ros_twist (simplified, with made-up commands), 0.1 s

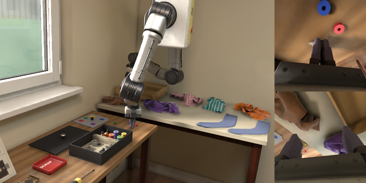R 291 -312 198, 0 0 -100, -62 -78 -1, 94. L 186 68 28, 0 0 -100, -95 -30 0, 5. Base. Camera -171 1535 638, 22 -94 -26, -97 -24 6

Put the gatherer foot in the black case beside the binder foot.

right_twist: {linear: {x: 0.000, y: 0.000, z: 0.000}, angular: {x: 0.00, y: 0.00, z: 0.00}}
right_gripper: {position: 0.094}
left_twist: {linear: {x: 0.019, y: 0.037, z: 0.129}, angular: {x: 0.00, y: 0.00, z: 0.40}}
left_gripper: {position: 0.000}
cmd_vel: {linear: {x: 0.000, y: 0.000}, angular: {z: 0.00}}
